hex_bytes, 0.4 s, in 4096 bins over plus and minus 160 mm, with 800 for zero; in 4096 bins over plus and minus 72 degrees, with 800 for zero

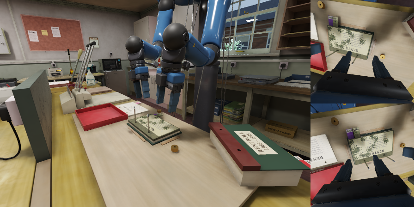R -64 163 642, 11 98 -17, 55 -20 -81, 63. L 33 162 499, -13 98 14, 55 19 -81, 63. Base. Camera 321, -1 30 95, 100 3 0

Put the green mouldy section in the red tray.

80080080080080080054680080080080080080054680C790800
